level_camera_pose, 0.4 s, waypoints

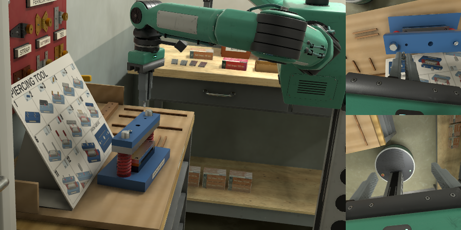R 140 225 1872, 0 100 -1, 16 1 99, 110. L -50 364 1274, 0 100 0, -47 0 -88, 8. Base. Camera 566, 2 31 95, 100 -6 0
R535556718500600499516501599110 L487591569500600500453500412008 B500500500

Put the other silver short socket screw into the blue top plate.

L488596566500600500462500408000
